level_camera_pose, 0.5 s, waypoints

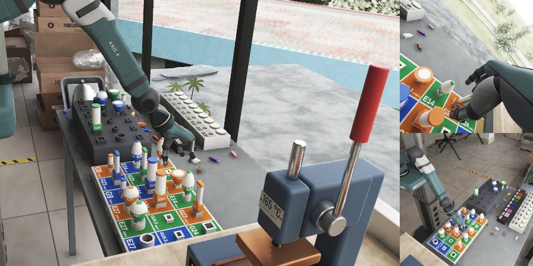R -6 593 1059, 0 100 0, 93 0 36, 42, tips 15 7 124, 15 86 125, 6 43 74. Base. Camera 787, 4 42 90, 100 -10 0
R498648515500600500593500536042t500500500i500500500m500500500 B500500500

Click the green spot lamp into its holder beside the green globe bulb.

R498648515500600500593500536043 B372500504
